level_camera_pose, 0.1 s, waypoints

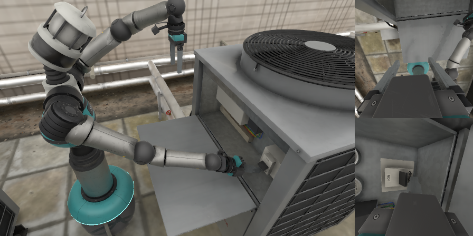R 347 722 537, 91 39 13, -38 92 -13, 0. L -4 379 824, 0 100 0, 33 0 -95, 80. Camera 1422, 0 63 78, 100 -1 0
R587681384591539513462592487000 L499595456500600500533500405080

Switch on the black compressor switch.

R588677384591539513462592487000
